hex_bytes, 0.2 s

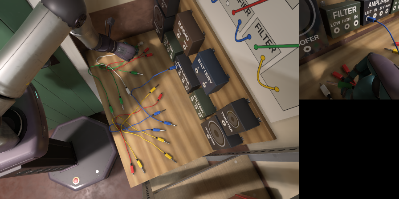R -42 840 542, 34 77 54, 85 0 -53, 2, tips 15 33 124, 16 56 126, 7 45 63, -10 41 57, -22 41 51. Base. Camera 892, 4 95 30, 100 -4 0

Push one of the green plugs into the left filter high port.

8357EC7DB800800800FF78008008008008008008008008007F58207EE800800800800800800
